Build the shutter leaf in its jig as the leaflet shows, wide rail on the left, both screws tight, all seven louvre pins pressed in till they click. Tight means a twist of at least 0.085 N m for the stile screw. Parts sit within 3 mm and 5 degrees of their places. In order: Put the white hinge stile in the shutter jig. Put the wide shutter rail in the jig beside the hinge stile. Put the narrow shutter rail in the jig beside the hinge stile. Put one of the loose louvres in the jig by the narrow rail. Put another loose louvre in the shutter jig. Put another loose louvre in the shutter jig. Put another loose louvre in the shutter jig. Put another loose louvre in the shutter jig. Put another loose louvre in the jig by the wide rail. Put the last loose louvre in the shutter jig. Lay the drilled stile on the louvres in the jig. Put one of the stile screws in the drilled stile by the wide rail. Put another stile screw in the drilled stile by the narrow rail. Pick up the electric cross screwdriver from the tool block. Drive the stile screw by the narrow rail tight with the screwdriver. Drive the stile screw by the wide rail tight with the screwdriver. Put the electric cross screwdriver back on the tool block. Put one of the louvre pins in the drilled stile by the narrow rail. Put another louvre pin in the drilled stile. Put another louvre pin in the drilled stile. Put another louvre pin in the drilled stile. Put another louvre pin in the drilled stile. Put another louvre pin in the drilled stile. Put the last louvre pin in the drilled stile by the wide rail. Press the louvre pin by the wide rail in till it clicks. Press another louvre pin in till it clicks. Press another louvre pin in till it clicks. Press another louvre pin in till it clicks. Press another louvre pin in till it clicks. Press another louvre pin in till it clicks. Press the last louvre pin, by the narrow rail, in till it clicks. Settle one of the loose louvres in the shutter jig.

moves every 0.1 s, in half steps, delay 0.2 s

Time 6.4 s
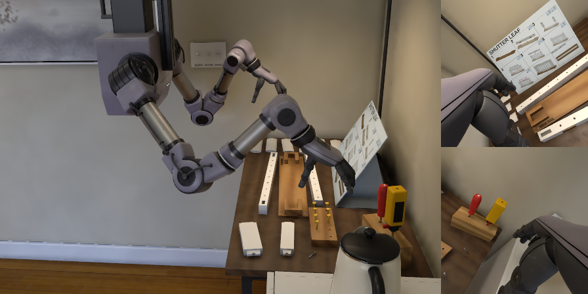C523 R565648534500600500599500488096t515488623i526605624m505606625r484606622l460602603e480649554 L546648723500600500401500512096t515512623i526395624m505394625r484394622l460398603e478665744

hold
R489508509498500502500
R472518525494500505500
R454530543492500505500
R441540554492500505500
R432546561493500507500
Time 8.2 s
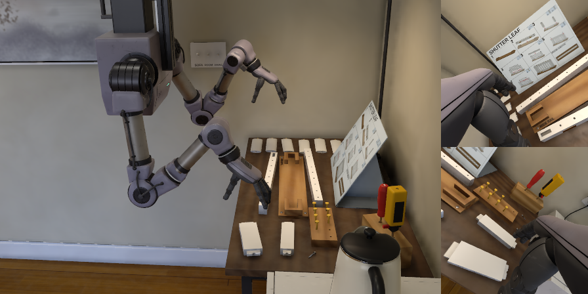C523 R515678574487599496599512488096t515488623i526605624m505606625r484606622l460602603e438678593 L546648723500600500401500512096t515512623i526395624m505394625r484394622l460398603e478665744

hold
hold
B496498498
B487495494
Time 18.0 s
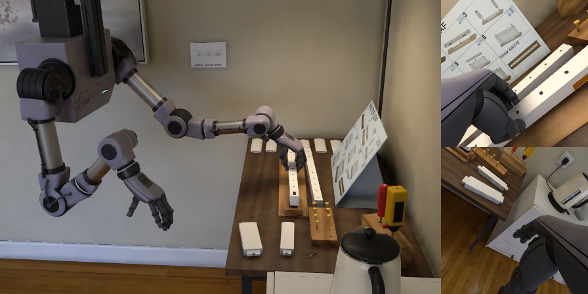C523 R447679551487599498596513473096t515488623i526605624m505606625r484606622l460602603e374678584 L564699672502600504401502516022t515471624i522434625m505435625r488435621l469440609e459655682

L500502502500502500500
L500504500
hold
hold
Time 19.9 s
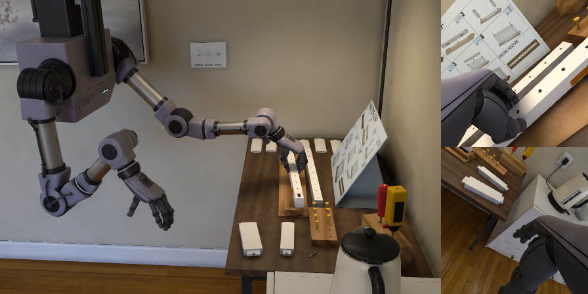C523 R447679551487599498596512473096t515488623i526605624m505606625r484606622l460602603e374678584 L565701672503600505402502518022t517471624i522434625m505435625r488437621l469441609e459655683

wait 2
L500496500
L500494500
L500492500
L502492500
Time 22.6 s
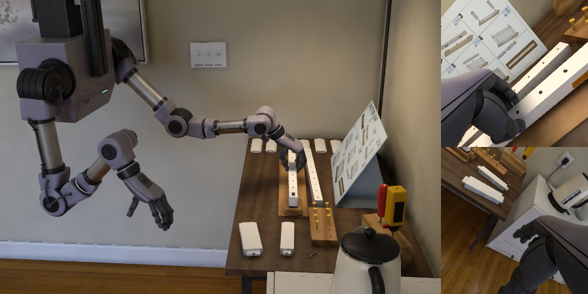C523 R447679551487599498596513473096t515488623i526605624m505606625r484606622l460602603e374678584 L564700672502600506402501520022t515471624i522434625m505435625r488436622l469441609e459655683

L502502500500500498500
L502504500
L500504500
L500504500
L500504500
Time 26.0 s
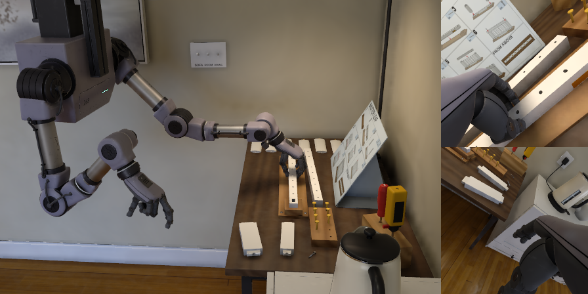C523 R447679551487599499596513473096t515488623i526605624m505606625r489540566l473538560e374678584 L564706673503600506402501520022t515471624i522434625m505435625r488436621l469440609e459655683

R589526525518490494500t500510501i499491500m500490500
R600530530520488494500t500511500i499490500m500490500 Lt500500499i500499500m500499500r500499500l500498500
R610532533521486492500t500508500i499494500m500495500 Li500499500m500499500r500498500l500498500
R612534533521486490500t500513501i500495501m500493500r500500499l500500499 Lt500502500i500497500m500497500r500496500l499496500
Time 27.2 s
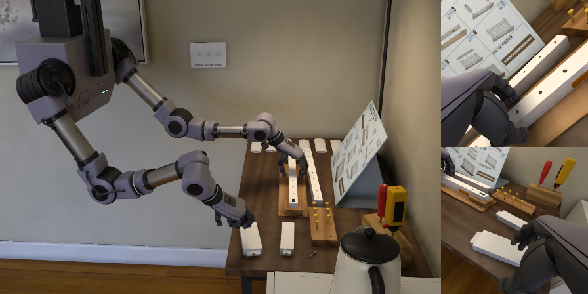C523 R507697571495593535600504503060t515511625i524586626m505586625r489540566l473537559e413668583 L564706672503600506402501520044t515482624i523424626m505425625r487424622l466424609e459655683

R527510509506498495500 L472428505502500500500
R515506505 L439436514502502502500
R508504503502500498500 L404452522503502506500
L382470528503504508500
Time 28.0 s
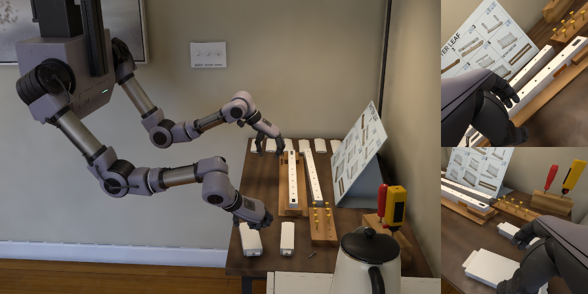C523 R519700576497591542600500506066t515506625i524587626m505587625r489540566l473538560e421662582 L539686678500600508403499522043t515482624i523424626m505425625r487424622l466424609e442668688

L376484528499504510500
L380484528501504510500
L386486525501502510500
L404488522499502508500
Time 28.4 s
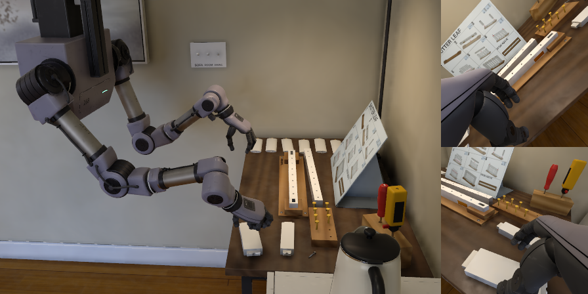C523 R519700576497591542600500506066t515506625i524587626m505587625r489540566l473538560e421662582 L512682684496600508403494524043t515482624i523424626m505425625r487424622l466424609e424675693

L421490518499502508500
L445494514
L465496508501500506500
L480498504
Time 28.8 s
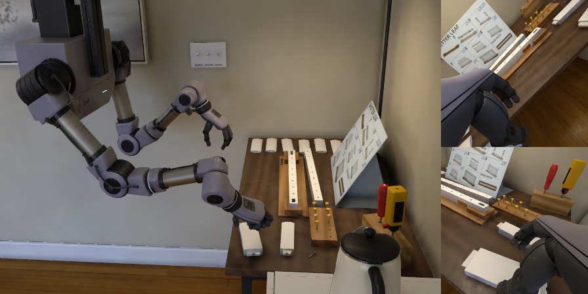C523 R519700576497591542600500506066t515506625i524587626m505587625r489540566l473538560e421662582 L491679689491599508404489526043t515482624i523424626m505425625r487424622l466424609e410678699

L490498501
L494500501
L498500500
hold
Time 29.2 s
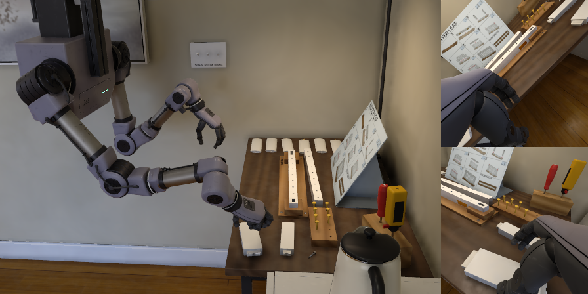C523 R519700576498591542600500506066t515506625i524587626m505587625r489540566l473538560e421662582 L485679690489599508404487526043t515482624i523424626m505425625r487424622l466424609e407678700

hold
R500514500
R500528500
R500536500
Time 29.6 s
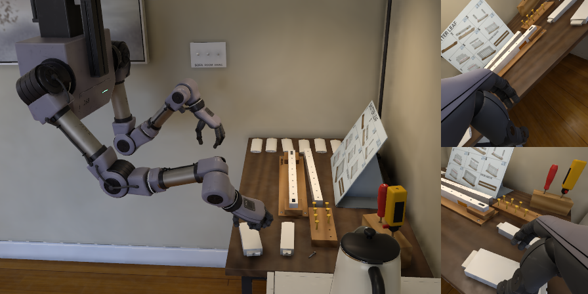C523 R519700576498591542600500506066t515506625i524587626m505587625r489540566l473538560e421662582 L485679690489599508404487526043t515482624i523424626m505425625r487424622l466424609e406678700

R500538500
R500534500
R500530500
R500524500
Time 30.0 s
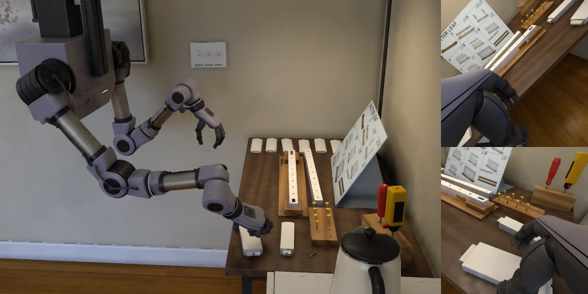C523 R519707576497591542600500506066t515506625i524587626m505587625r489540566l473538560e421662582 L485679690489599508404487526043t515482624i523424626m505425625r487424622l466424609e406678700

R502516500
R500508502
hold
hold
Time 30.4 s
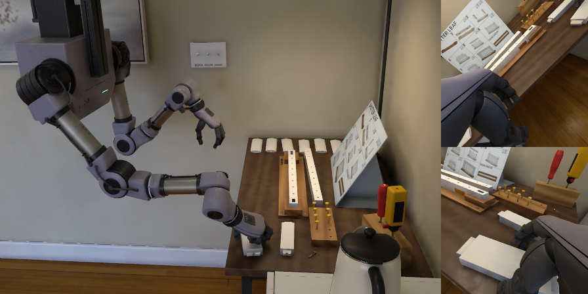C523 R519712576497591542600500506066t515506625i524587626m505587625r489540566l473538560e421662581 L485679690489599508404487526043t515482624i523424626m505425625r487424622l466424609e407678700

hold
Ri500499500m500498500
Rt500503500i500496500m500495500
hold
Rt500503500i500496500m500495500
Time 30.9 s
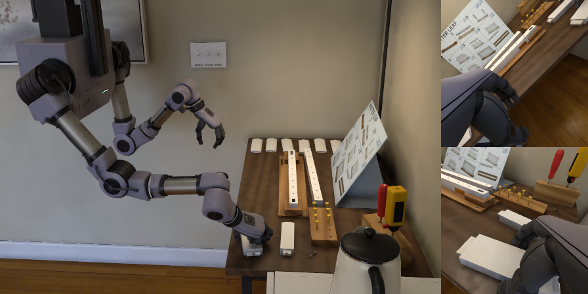C523 R519713576498591542600500506065t515506625i524587626m505587625r489540566l473538560e421662581 L485679690489599508404487526043t515482624i523424626m505425625r487424622l466424609e406678700

Rt500503500i500496500m500495500
Rt500503500i500495500m500495500
Rt500503500i500495500m500495500
Rt500499500i500495500m500501500
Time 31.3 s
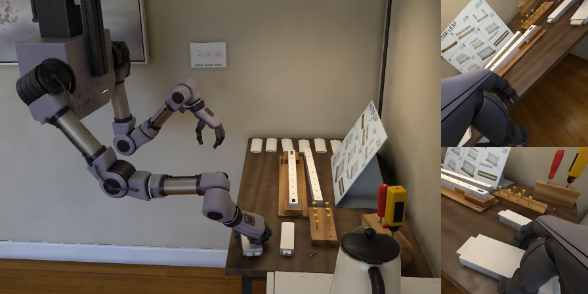C523 R519713576498591542600500506057t515510625i524582626m505581625r489540566l473538560e421662581 L485679690489599508404487526043t515482624i523424626m505425625r487424622l466424609e406678700

Rt500500499i500499500m500499500
Rt501514498i500494499m500493498r500500498l500500498
Rt502529495i499488498m500486496r500500497
Rt503537492i499483497m500483495l500500497
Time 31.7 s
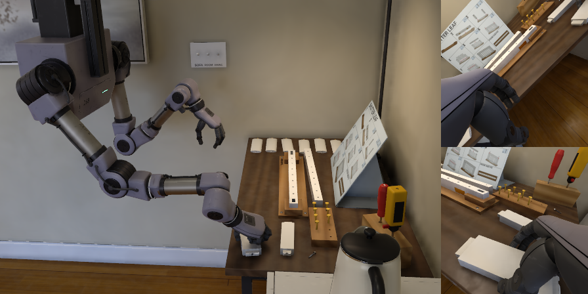C523 R519713576498591542600500506055t515509625i523578626m505579625r489540566l473538560e421662581 L485679690489599508404487526043t515482624i523424626m505425625r487424622l466424609e406678700

R502498498r500500497
R502486498t503537491i498480496m500481495r500500497l500500498
R500472500l500500498
R500458502r500500497l500500498
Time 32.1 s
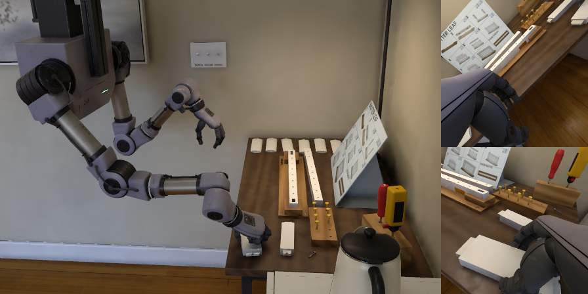C523 R519713576498591542600500506050t515513624i523578625m505578625r489540563l473538557e421662581 L485679690489599508404487526043t515482624i523424626m505425625r487424622l466424609e406678700

R500452500
R500450500i499482496r500501497l500501498
R500456500
R500474500
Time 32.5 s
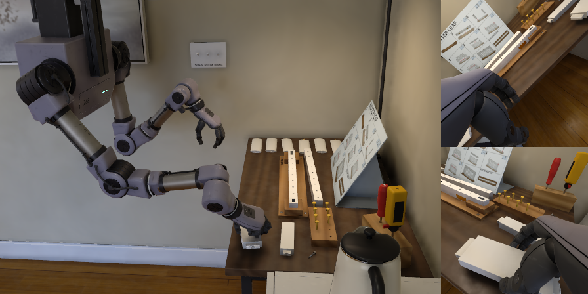C523 R519705576498591542600500506050t514512624i523577625m505577625r489540559l473538555e421663582 L485679690489599508404487526043t515482624i523424626m505425625r487424622l466424609e406678700

Rt504538490r500501498l500501498
hold
hold
B500500502
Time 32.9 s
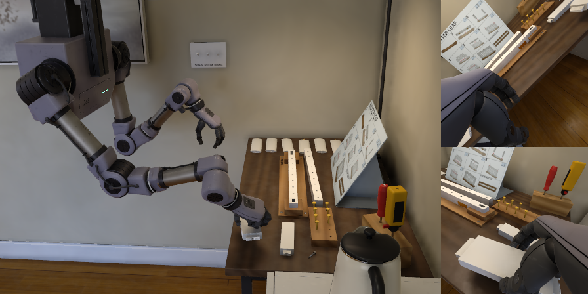C523 R519699576498591542600500506050t514512624i523577625m505577625r488541557l473539553e421662582 L485679690489599508404487526043t515482624i523424626m505425625r487424622l466424609e406678700

B500501508
B501502518
B501503528
B501504538
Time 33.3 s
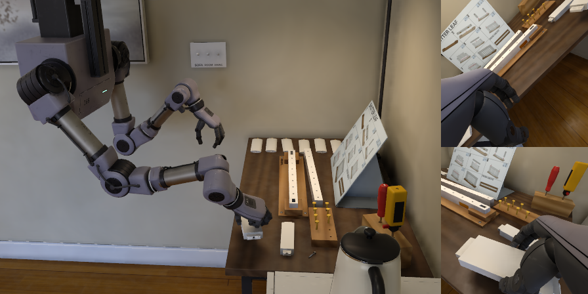C523 R520699578497591542600500508050t514512624i523577625m505577625r488542556l472539551e422662583 L485679692489599508404487524043t515482624i523424626m505425625r487424622l466424609e406678700

B502505546
B502505554
B502506561
R500498500500502500500t505537490i498481496m500481494r500501500l500501499 B502507568
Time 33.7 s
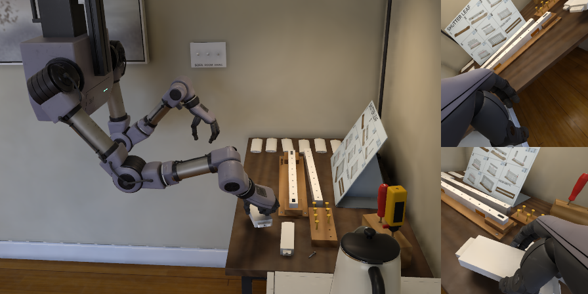C523 R528699597492591542598500519050t514512624i523577625m505577625r488542556l472539551e429662589 L479679706488599507402487513043t515482624i523424626m505425625r487424622l466424609e401678705

B502507574
R500500502 B502507576
B503508581
B503509583
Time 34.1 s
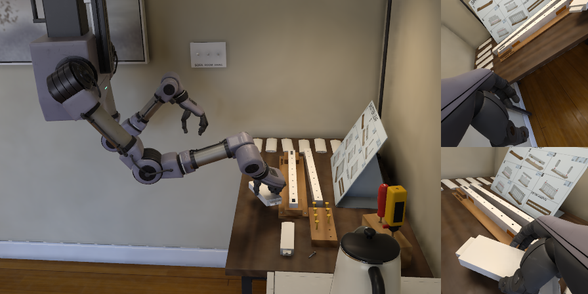C523 R536699631484591539592500538050t515512624i523577625m505577625r488543556l472540551e440662603 L467678728487599504401487493043t515482624i523424626m505425625r487424622l466424609e391678711

B503509584
B502508582
B502508579
B502508578
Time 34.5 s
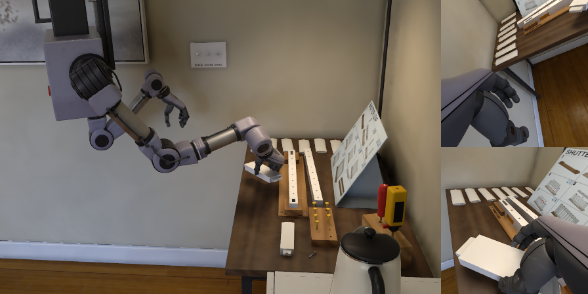C523 R537699674475591534580500560050t515512624i523577625m505577625r488543556l472540551e451662623 L446678751486599501406487469043t515482624i523424626m505425625r487424622l466424609e376678715

B503507575
B503507571
B502506564
B502506557
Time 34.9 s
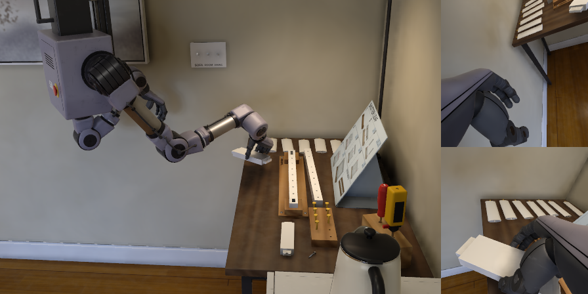C523 R528699713468591527565500576050t515512624i523577625m505577625r488543556l472540551e456662643 L422679766486599497416487448043t515482624i523424626m505425625r487424622l466424609e362678716

B502505551
B501504542
B501503533
B501503524
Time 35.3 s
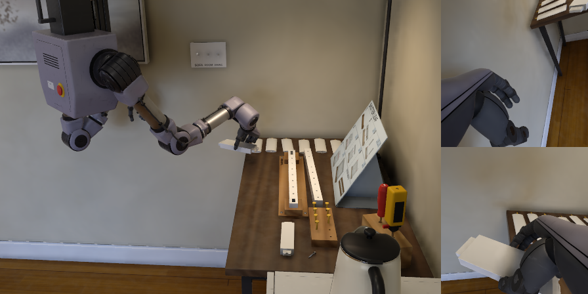C523 R516699738464591522551500586050t515512624i523577625m505577625r488543556l472540551e456662659 L402679774487599495425487435043t515482624i523424626m505425625r487424622l466424609e351678714

B501502514
hold
hold
R516490498497496488500 B500500500
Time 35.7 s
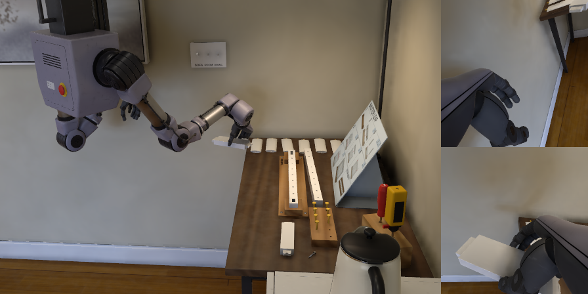C523 R510699748462591519546500589050t515512624i523577625m505577625r488543556l472540551e455662666 L395678776487599494429487430043t515482624i523424626m505425625r487424622l466424609e346678713

R530480499493494475500
R546470495490492465500
R555466486488492459500
R566460479485492453500
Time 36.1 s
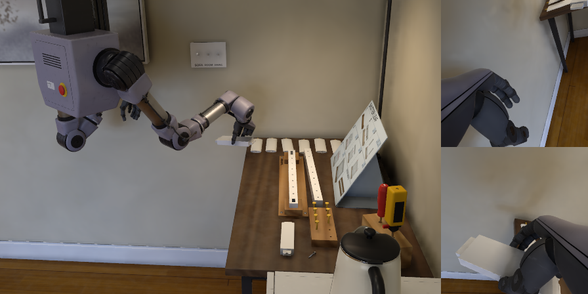C523 R515696747473595516543497590050t515512624i523577625m505577625r488543556l472540551e456661668 L395679776487599494429487430043t515482624i523424626m505425625r487424622l466424609e347678713

R572458477485490449500
R576458474482490445500
R576456472482492445500
R572456473482492445500
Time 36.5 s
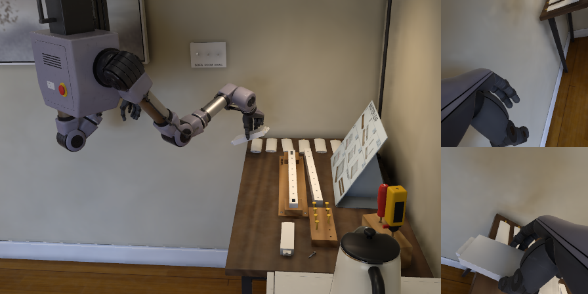C523 R531688742507600505535493593050t516512624i523577625m505577625r488543556l472540551e458659670 L395679776487599494429487430043t515482624i523424626m505425625r487424622l466424609e347678713

R569458471482492445500
R569458469484494445500
R567462467484494445500
R563468466482492445500
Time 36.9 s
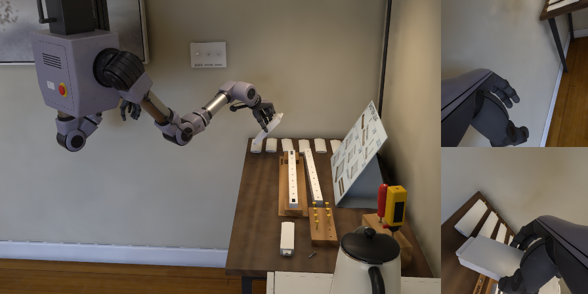C523 R548678736546589494527493596050t516512624i523577625m505577625r488543556l472540551e459658671 L395679776487599494429487430043t515482624i523424626m505425625r487424622l466424609e347678713

R561476464482492445500t502537491
R549490469485492451500
R538508476485490455500
R524528483488490465500
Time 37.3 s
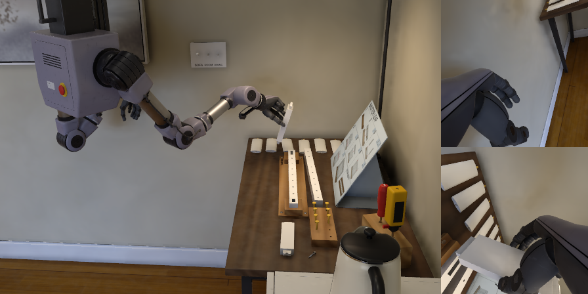C523 R563671728577563488519495598050t515512624i523577625m505577625r488543556l472540551e459660667 L395679776487599494429487430043t515482624i523424626m505425625r487424622l466424609e347678713

R511542491492494477500
R504536496495496488500
R500528500
R502516500500500498500
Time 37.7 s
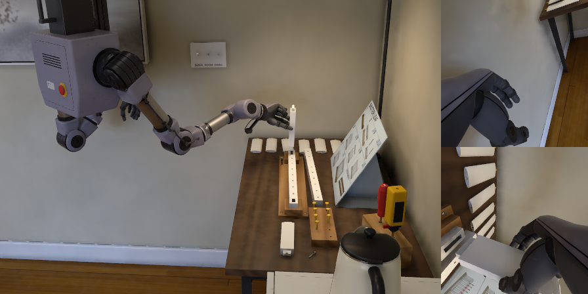C523 R568677725589543489513500599050t515512624i523577625m505577625r488543556l472540551e458664662 L395679776487599494429487430043t515482624i523424626m505425625r487424622l466424609e347678713

R500510500
R500506500
hold
hold
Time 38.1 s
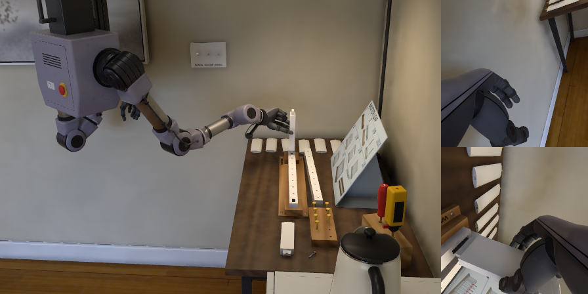C523 R568680725590542489512500599050t515512624i523577625m505577625r488543556l472540551e458664661 L395679776487599494429487430043t515482624i523424626m505425625r487424622l466424609e347678713

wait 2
R500500502
R500502504500498498500
R500504502
R500506500500500500500
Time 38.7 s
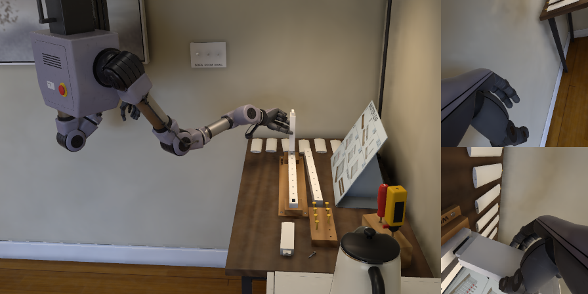C523 R568680725590542489512500599050t515512624i523577625m505577625r488543556l472540551e458664661 L395679776487599494429487430043t515482624i523424626m505425625r487424622l466424609e347678713

R500508500
R500510500t504537491
R500512500
R500514500
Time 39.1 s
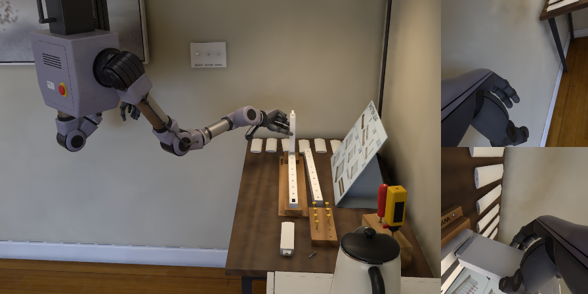C523 R568682726590542489512500599050t515512624i523577625m505577625r488543556l472540551e458664661 L395679776487599494429487430043t515482624i523424626m505425625r487424622l466424609e347678713

R500512500
R500510500
R500508500
R500506500
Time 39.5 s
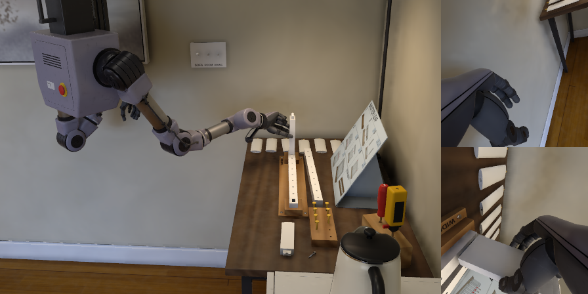C523 R568684726590542489512500599050t515512624i523577625m505577625r488543556l472540551e458664661 L395679776487599494429487430043t515482624i523424626m505425625r487424622l466424609e347678713

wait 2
Rt502520498i499490499m500490498
Rt501500500i500499500m500499500
Rt500499500i500501500m500501500
hold
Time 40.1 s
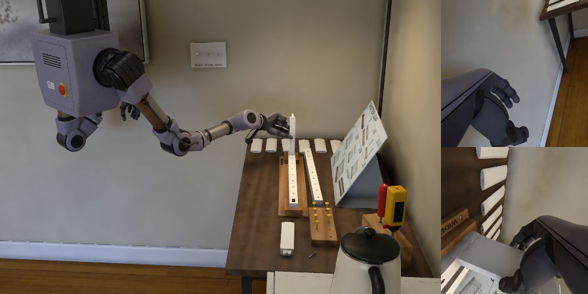C523 R568685726590542489512500599050t515512624i523577626m505577625r488543556l472540551e458664660 L395679776487599494429487430043t515482624i523424626m505425625r487424622l466424609e347678713

Rt500501500i500501500m500501500
Rt501500500i500501500m500501500
Rt501496500i500505500m500505500
Rt501494500i501508500m500508500r500498505l500499504
Rt500493500i501510500m500510500r500497506l501497505
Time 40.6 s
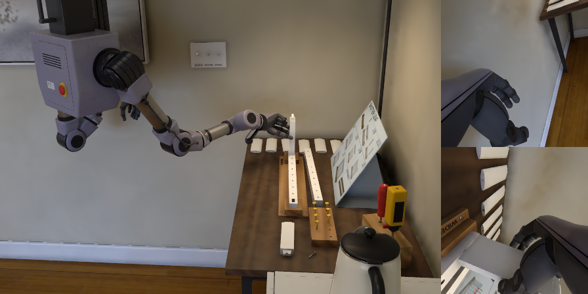C523 R568685726590542489512500599055t515509624i523579626m505579625r488543556l472540551e458665660 L395679776487599494429487430043t515482624i523424626m505425625r487424622l466424609e347678713

Rt500497500i501506500m500506500r500497507l501498506
Rr500499505l500499505
Rt500501500r500500504
R492498501l500500502
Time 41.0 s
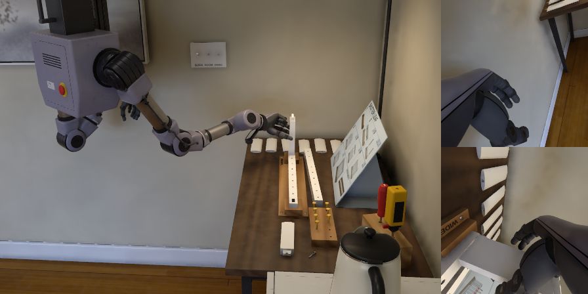C523 R568685726590542489512500599071t515503624i524589626m505589625r489540563l473538556e458665660 L395679776487599494429487430043t515482624i523424626m505425625r487424622l466424609e347678713

R474494503l500500501
R454490505502502504500
R442486504507504507500
R443486498512510517500
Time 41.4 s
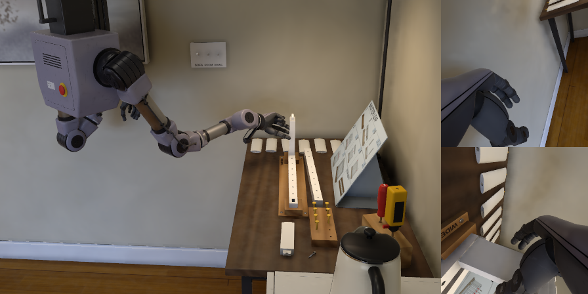C523 R564685726590542489512500599070t515504624i524589626m505589625r489540565l473538559e456665660 L395679776487599494429487430043t515482624i523424626m505425625r487424622l466424609e347678713

R457492488519516526500
R471498475525520534500
R480504462528522539500
R487510451528522541500
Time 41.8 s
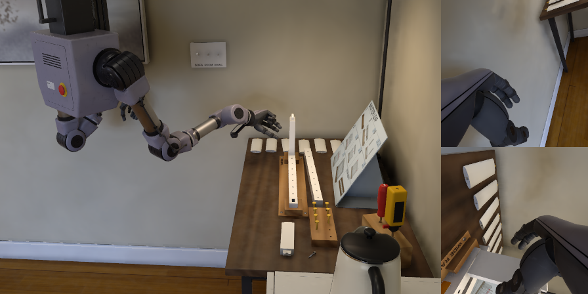C523 R553683724582556488521491597070t515504624i524589626m505589625r489540566l473538559e447668660 L395679776487599494429487430043t515482624i523424626m505425625r487424622l466424609e347678713

R493514446528522541500
R498518444526522540500
R503516447523520534500
R503516453521516530500
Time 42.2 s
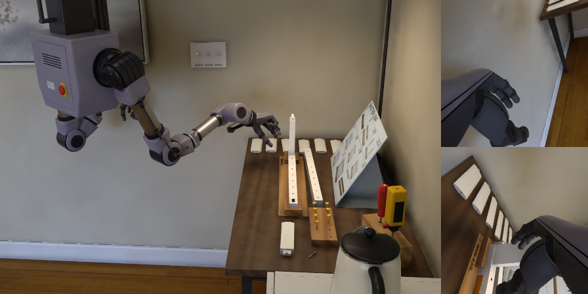C523 R550686714559580491540480589070t515504624i524589626m505589625r489540566l473538559e448671654 L395679776487599494429487430043t515482624i523424626m505425625r487424622l466424609e346678713

R504514461519514526500
R503508474512510517500
hold
R500502498500500502500
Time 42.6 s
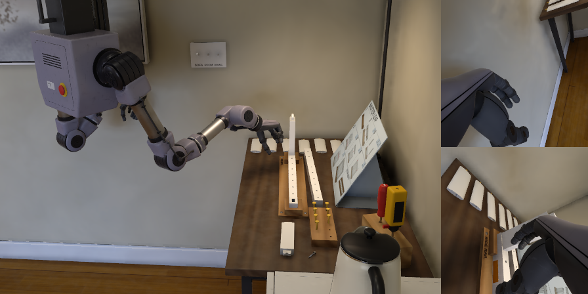C523 R550690705540591498555478581070t515504624i524589626m505589625r489540566l473538559e454672643 L395679776487599494429487430043t515482624i523424626m505425625r487424622l466424609e346678713

hold
R502500500500500500500
B500500497
B502499487
